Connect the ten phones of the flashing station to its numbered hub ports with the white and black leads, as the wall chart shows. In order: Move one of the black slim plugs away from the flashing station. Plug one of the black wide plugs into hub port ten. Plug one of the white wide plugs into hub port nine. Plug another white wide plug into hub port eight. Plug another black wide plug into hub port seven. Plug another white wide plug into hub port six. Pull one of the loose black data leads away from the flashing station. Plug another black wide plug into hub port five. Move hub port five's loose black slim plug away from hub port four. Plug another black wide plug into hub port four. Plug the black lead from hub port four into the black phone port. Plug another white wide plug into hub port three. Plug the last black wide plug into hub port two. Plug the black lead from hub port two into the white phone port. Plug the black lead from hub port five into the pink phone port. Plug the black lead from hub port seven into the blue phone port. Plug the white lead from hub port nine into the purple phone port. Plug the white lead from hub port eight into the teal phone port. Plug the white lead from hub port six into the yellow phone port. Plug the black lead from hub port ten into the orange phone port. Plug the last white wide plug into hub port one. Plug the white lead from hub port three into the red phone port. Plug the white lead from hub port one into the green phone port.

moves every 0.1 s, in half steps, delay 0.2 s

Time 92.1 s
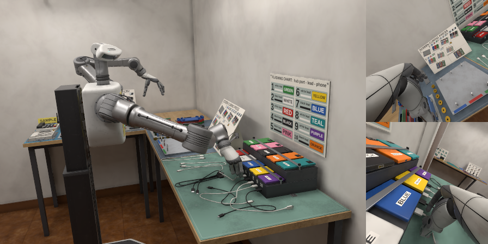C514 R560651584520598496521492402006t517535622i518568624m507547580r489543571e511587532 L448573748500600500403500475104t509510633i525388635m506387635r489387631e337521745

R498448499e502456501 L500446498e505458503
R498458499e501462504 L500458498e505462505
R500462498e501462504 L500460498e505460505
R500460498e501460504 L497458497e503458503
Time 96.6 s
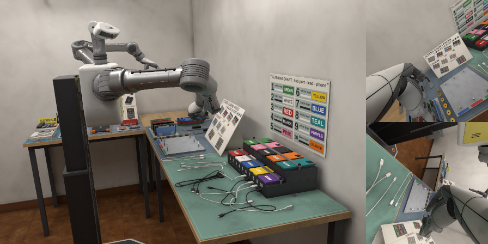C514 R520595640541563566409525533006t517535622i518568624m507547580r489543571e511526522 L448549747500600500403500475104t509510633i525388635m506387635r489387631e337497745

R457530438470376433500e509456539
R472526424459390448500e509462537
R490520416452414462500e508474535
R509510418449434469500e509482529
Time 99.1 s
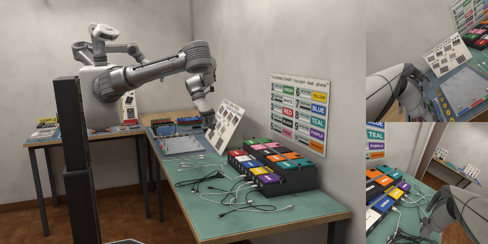C514 R530596592513599506526503403006t517535622i518568624m507547580r489543571e514510538 L448552747500600500403500475104t509510633i525388635m506387635r489387631e337499744

R498548499e503548503 L499548496e505542503
R497542497e500546502 L497542497e505544503
R497540497e500544500 L497538497e503544503
R497542497e500544502 L497540497e505542503
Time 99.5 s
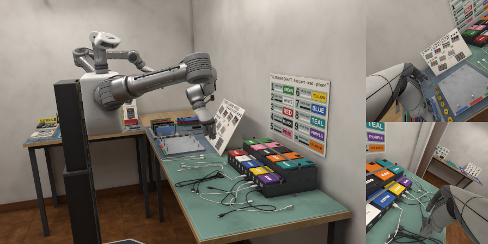C514 R530607592513599506526503403006t517535622i518568624m507547580r489543571e515520538 L448563747500600500403500475104t509510633i525388635m506387635r489387631e337508745

R500542498e500544502 L498540499e505542503
R500536498e500542500 L500536498e505542503
R500526498e498534499 L500526498e503540503
R497512497 Le503522503
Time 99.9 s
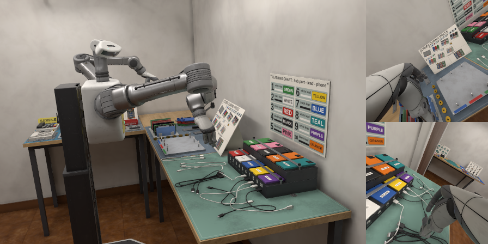C514 R530616592513599506526503403006t517535622i518568624m507547580r489543571e515530538 L448572747500600500403500475104t509510633i525388635m506387635r489387631e337517744

L497500497
hold
hold
hold
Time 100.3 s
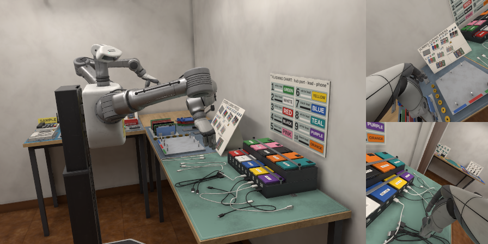C514 R530618592513599506526503403006t517535622i518568624m507547580r489543571e514534538 L448575747500600500403500475104t509510633i525388635m506387635r489387631e337522744

R500514498
R500530498
R500558498
R500582498
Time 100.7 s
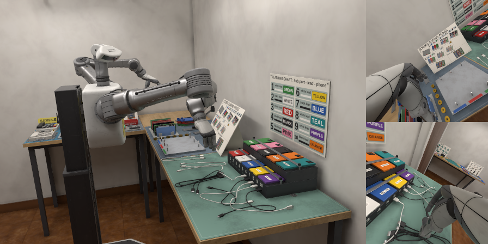C514 R530621592513599506526503403006t517535622i518568624m507547580r489543571e514535538 L448575747500600500403500475104t509510633i525388635m506387635r489387631e337522744

R500592498
R499590496
R497566497500498498500
R498540499
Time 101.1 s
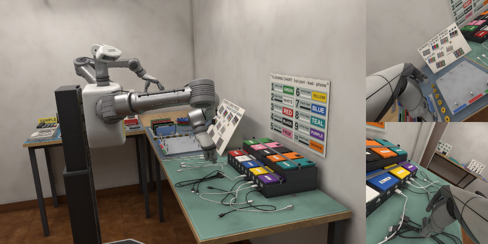C514 R530638592512599506526502403006t517535622i518568624m507547580r489543571e517545541 L448575747500600500403500475104t509510633i525388635m506387635r489387631e337522744

R498518499
hold
hold
hold
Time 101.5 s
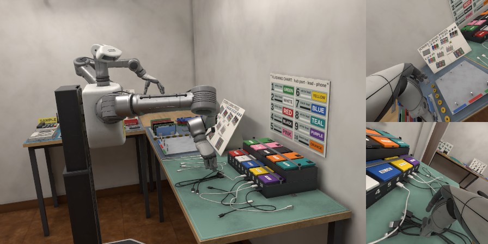C514 R530646592513599506527502404006t517535622i518568624m507547580r489543571e519552544 L448575747500600500403500475104t509510633i525388635m506387635r489387631e337522744

hold
R496500511i500499499
R493500524500498500500t500503499i501496498m500500499r500500499
R491500539500496500500t500501501i500498500m499500501r500501500
R491502547502494500500t500501500i500499500m499500500
R492502543502494500500t500503499i500497499m500501499r500500499
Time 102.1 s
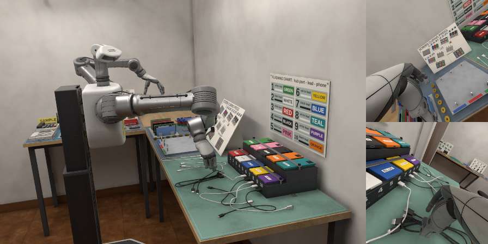C514 R530646594513599506527502404006t517535622i518567624m507547580r489543571e519553546 L448575747500600500403500475104t509510633i525388635m506387635r489387631e337522744

R493500530500496500500t500501500i500499500m500501500r500500501
R495500515t500500501
Ri500501501r500500501
Rt500499500m500500501
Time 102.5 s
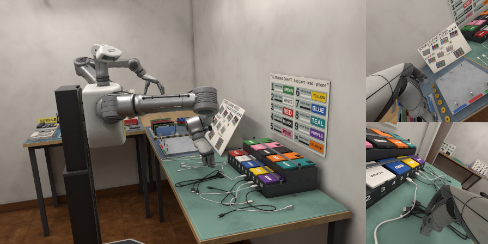C514 R528647604513599506531502405002t518538621i519564623m507547579r489544570e521554554 L448575748500600500403500475104t509510633i525388635m506387635r489387631e337522744

hold
hold
hold
R508504500500496500500
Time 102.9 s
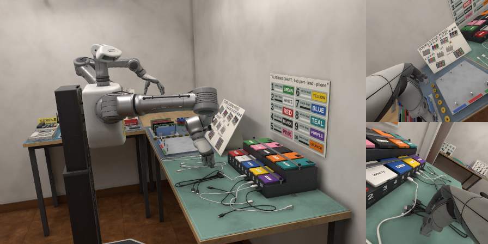C514 R528647605513599506531502405004t517536622i519565624m507547580r489544572e521555555 L448575747500600500403500475104t509510633i525388635m506387635r489387631e337522744

R518510500500492500500
R521518501502490500500
R519522502502492500500
R512522499500494500500
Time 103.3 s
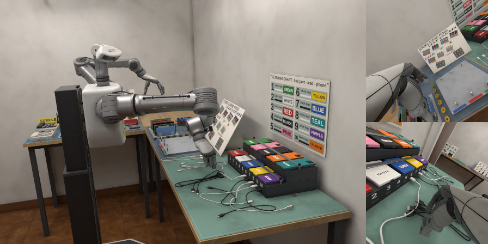C514 R530648605512599506534502406004t517536622i519565624m507547580r489544571e521555555 L448575747500600500403500475104t509510633i525388635m506387635r489387631e337522744

R504516499500498500500
R500508498
hold
hold
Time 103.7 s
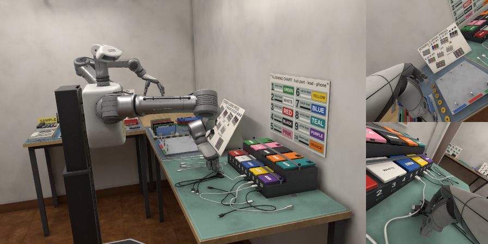C514 R533653606512599507537502407004t517536622i519565624m507547580r489544571e521557555 L448575747500600500403500475104t509510633i525388635m506387635r489387631e337522744

hold
Rt500503500i500496500
Rt500504500i500495500
Rt501504500i501495500
Rt501505500i501495500
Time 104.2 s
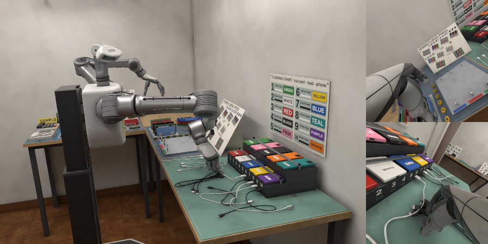C514 R533653605512599507537502407002t518537622i519564624m507547580r489544571e521558555 L448575747500600500403500475104t509510633i525388635m506387635r489387631e337522744

Rt501505500i501495500
Ri500495499
Rt501505500i500495499
Rt501505500i501495498
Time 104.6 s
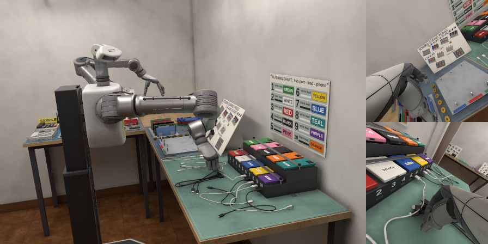C514 R533653605512599507537502407000t518542622i520558624m507547580r489544571e521558555 L448575747500600500403500475104t509510633i525388635m506387635r489387631e337522744

Rt501505500
Rt500502499i500498499
R498494499t500505498i500495498m500500499r500500499
R496486499t501508496i501492495m500500497r500500497
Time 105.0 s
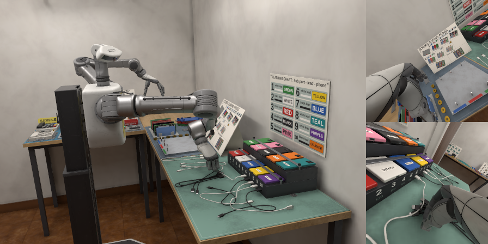C514 R533653605512599507537502407000t519545623i520557625m507547580r489544571e521558555 L448575747500600500403500475104t509510633i525388635m506387635r489387631e337522744

R489476505500494500500t501510496i502490495m500500496
R477468516500486500500t501510496r500500497
R460472524500480500500t501510496m500500497r500500497
R447482527500474500500t501510496m500500497r500500497
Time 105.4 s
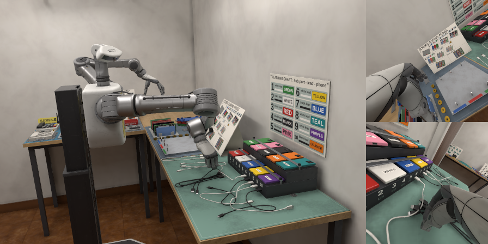C514 R532651606512599508539502408000t519545623i520556624m507547577r489544569e521556555 L448575747500600500403500475104t509510633i525388635m506387635r489387631e337522744

R438488525500470500500t501510496m500500497r500500497
R433492522500468500500t501509496m500500497r500501497
R431496514500468500500m500500497r500501497e501494531
R431500502500466500500t501510495m500500497r500501497e500494527
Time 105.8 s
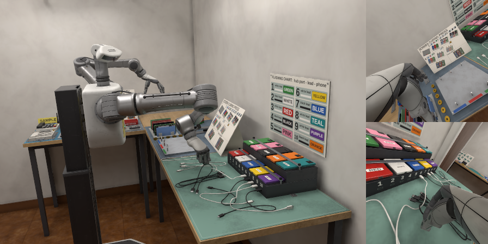C514 R521646612510599510556502417000t519545623i520556625m507547574r489544566e521553560 L448575747500600500403500475104t509510633i525388635m506387635r489387631e337522744

R430504492500466502500t501510495m500500497r500501497
R431506486500466502500t501510495m500501497
R435508476500468502500t501509496r500501499
R442510471500470500500t501509496r500501499
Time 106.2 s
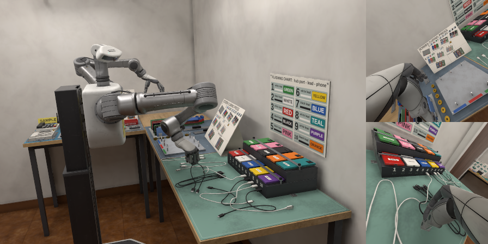C514 R504647613507599512577502436000t519545623i520556625m507547569r489545561e521552565 L448575747500600500403500475104t509510633i525388635m506387635r489387631e337522744

R448512465500474500500t501509496
R454514462500476500500t501510496
R462518462498480500500t501510496
R472524470498486500500t501509496
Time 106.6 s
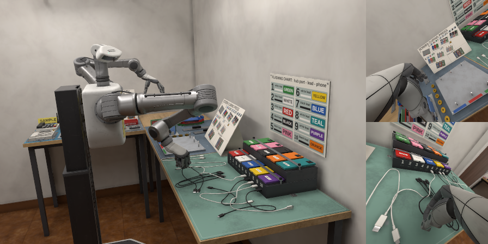C514 R494649608505599514588503452000t519545623i520556625m507548568r489546560e522554567 L448575747500600500403500475104t509510633i525388635m506387635r489387631e337522744

R483526479500492500500
R491526490
R497520497
R498508499t501509496
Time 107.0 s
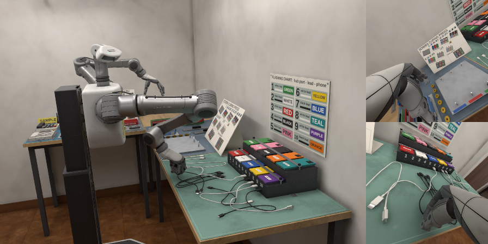C514 R487654602503599514593502463000t519545623i520556625m507548568r489546560e522560566 L448575747500600500403500475104t509510633i525388635m506387635r489387631e337522744

Rt501509496
Rt501509496
Rt501509496
Rt501509496
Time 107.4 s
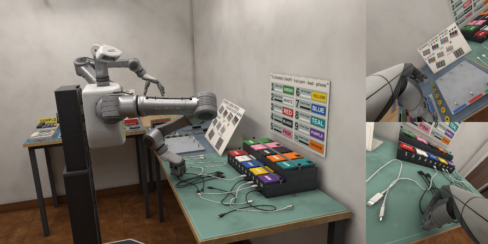C514 R487656602503599514593502463000t519545623i520556625m507548568r489546560e522563567 L448575747500600500403500475104t509510633i525388635m506387635r489387631e337522744

Rt501509496
Rt501509496
Rt501509496
Rt501509496
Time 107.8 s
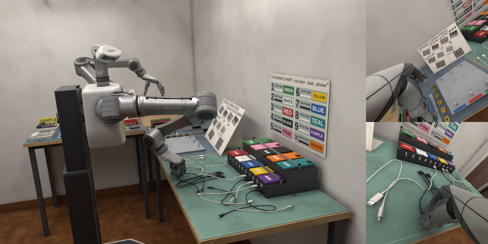C514 R487656602503599514593502463000t519545623i520556625m507548568r489546560e522562567 L448575747500600500403500475104t509510633i525388635m506387635r489387631e337522744

Rt501509496
Rt501509496
Rt501509496
Rt501509496
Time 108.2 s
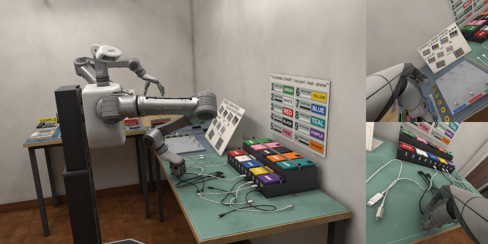C514 R487656602503599514593502463000t519545623i520556625m507548568r489546560e522562567 L448575747500600500403500475104t509510633i525388635m506387635r489387631e337522744

Rt501509496
Rt501509496
Rt501509496
Rt501509496
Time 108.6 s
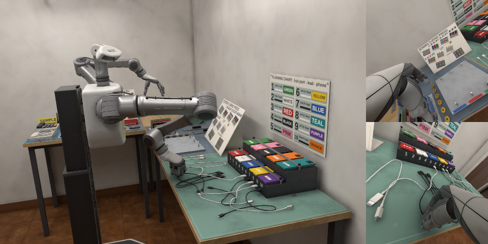C514 R487656602503599514593502463000t519545623i520556625m507548568r489546560e522562567 L448575747500600500403500475104t509510633i525388635m506387635r489387631e337522744

Rt501509496
Rt501509496
Rt501509496
Rt501509496
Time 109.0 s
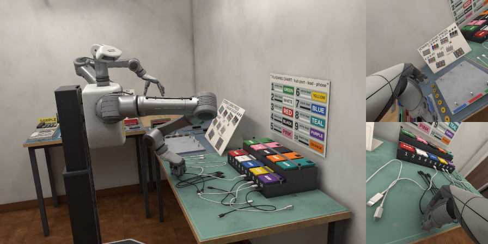C514 R487656602503599514593502463000t519545623i520556625m507548568r489546560e522562567 L448575747500600500403500475104t509510633i525388635m506387635r489387631e337522744

Rt501509496
Rt501509496
Rt501509496
Rt501509496
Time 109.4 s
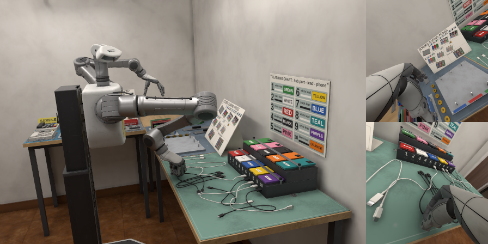C514 R487656602503599514593502463000t519545623i520556625m507548568r489546560e522562567 L448575747500600500403500475104t509510633i525388635m506387635r489387631e337522744

Rt501509496
Rt501509496
Rt501509496
Rt501509496
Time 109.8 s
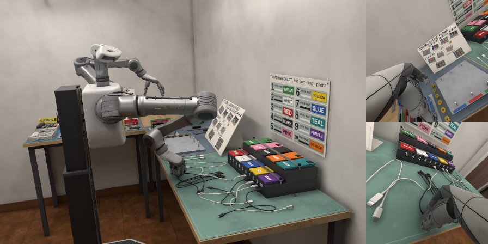C514 R487656602503599514593502463000t519545623i520556625m507548568r489546560e522562567 L448575747500600500403500475104t509510633i525388635m506387635r489387631e337522744

Rt501509496
Rt501509496
Rt501509496
Rt501509496
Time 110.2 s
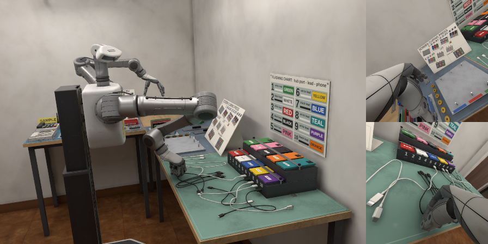C514 R487656602503599514593502463000t519545623i520556625m507548568r489546560e522562567 L448575747500600500403500475104t509510633i525388635m506387635r489387631e337522744

Rt501509496
Rt501509496
Rt501509496
Rt501509496
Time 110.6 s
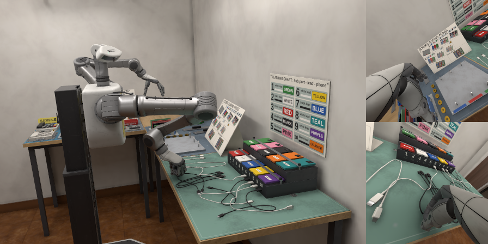C514 R487656602503599514593502463000t519545623i520556625m507548568r489546560e522562567 L448575747500600500403500475104t509510633i525388635m506387635r489387631e337522744

Rt501508496i501491495r500500501
Rt500502498i500498497m500499503r500499504
Rt499494499i499507499m500499508r500497507
Rt499490500i499511500r500498506
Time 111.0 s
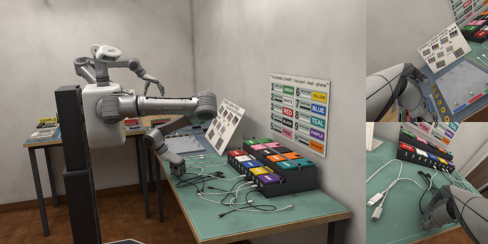C514 R487656602503599514593502463000t519545623i519556625m507548568r489546560e522562567 L448575747500600500403500475104t509510633i525388635m506387635r489387631e337522744

Rt498489500r500499506
Rt499494500i499505500m500500502r500500505
Rm500500502
Rm500500502
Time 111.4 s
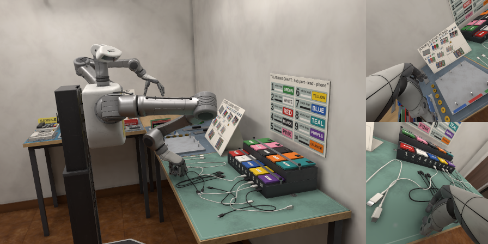C514 R487656602503599514593502463005t517535622i519566624m507547576r489544568e522562567 L448575747500600500403500475104t509510633i525388635m506387635r489387631e337522744

Rm500500502
Rm500500502
R500496498m500500502
R500488498
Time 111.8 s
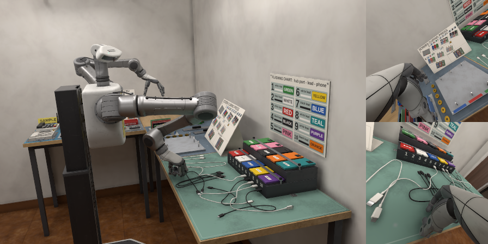C514 R487656602503599514593502463006t517535622i518567624m507547578r489544571e522562567 L448575747500600500403500475104t509510633i525388635m506387635r489387631e337522744

R500470498
R503442497500504500500
R525432494500520500500
R567452488500554500500e493442446
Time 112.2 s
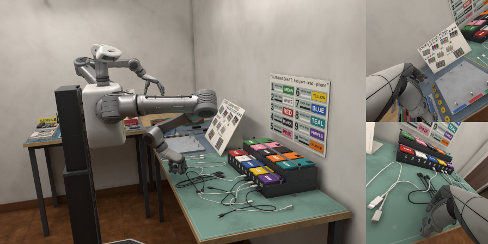C514 R487652602503599514593502463006t517535622i518567624m507547580r489544571e522560566 L448575747500600500403500475104t509510633i525388635m506387635r489387631e337522744

R603476482500584500500e492464432
R619490480500596500500
R618500478502592500500
R613508475502580500500
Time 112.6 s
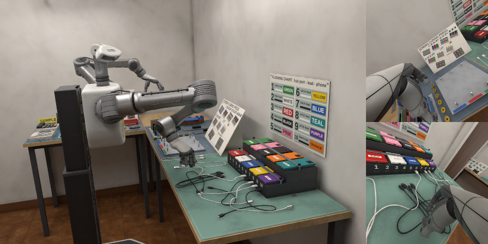C514 R501643600508599511573502432006t517535622i518567624m507547580r489544571e521548556 L448575747500600500403500475104t509510633i525388635m506387635r489387631e337522745

R596514473500560500500
R564516475500532498500
R535514481
R512506491501500498500
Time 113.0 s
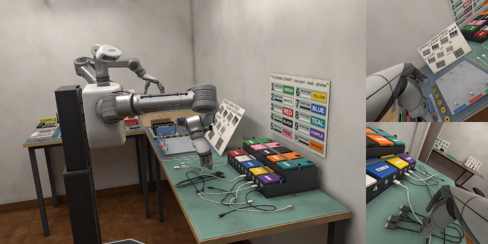C514 R525644595512599505522502402006t517535622i518567624m507547580r489544571e519551547 L448575747500600500403500475104t509510633i525388635m506387635r489387631e337522744

R501500496
hold
hold
hold
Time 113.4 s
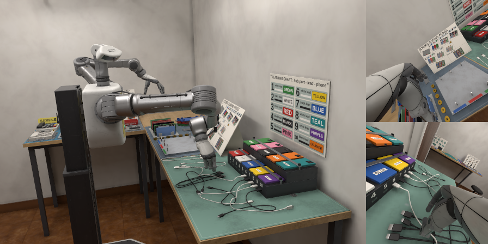C514 R530646592513599505517503402006t517535622i518567624m507547580r489544571e519552545 L448575747500600500403500475104t509510633i525388635m506387635r489387631e337522744

R514500497t500503500i500497500
R534500496t501505500i501495500
R558502492
R574506491t501505500i501495500
R570516492t501505500i500495500
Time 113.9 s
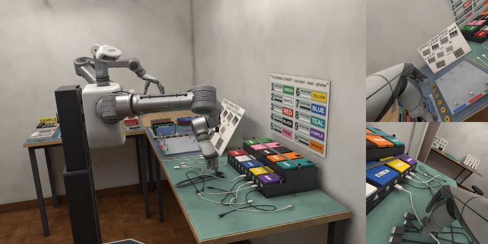C514 R534646592513599505517502402003t517537622i518565624m507547580r489544571e519552545 L448575747500600500403500475104t509510633i525388635m506387635r489387631e337522744

R556526493t501505500i500495500
R532536495t501505500i501495500
R511538493t500502499i500497499
R494530485t501505498i501494497m500500498r500500498
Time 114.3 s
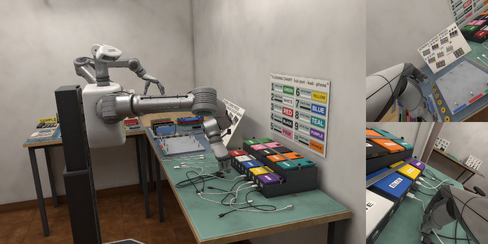C514 R547649591513599505517503402000t518542622i519560624m507547580r489544571e519554545 L448575747500600500403500475104t509510633i525388635m506387635r489387631e337522744

R484518475t500504499i500496498m500500496r500500497
R474508469r500500497
R468502469m500500497r500500497
R459498475t501504498i501495498
